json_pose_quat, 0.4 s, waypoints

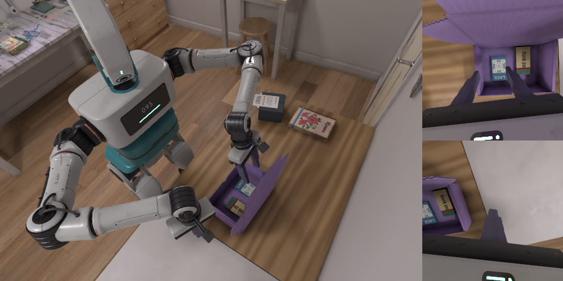R 496 -187 903, 0 0 -100, -35 -94 0, 0. L 511 98 896, 20 1 -98, 7 -100 0, 67. Base. Camera 739 -297 1728, -43 41 -81, 78 62 -10
{"right": {"position": [0.496, -0.187, 0.903], "rotation": [0.001, -0.984, 0.179, 0.002], "gripper": 0.000}, "left": {"position": [0.511, 0.098, 0.896], "rotation": [0.002, -0.994, -0.036, -0.101], "gripper": 0.067}, "base": [0.000, 0.000, 0.000]}

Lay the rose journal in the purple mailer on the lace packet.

{"right": {"position": [0.496, -0.186, 0.903], "rotation": [0.000, -0.984, 0.178, 0.002]}, "left": {"position": [0.513, 0.176, 0.899], "rotation": [-0.002, -0.980, -0.180, -0.086], "gripper": 0.093}}
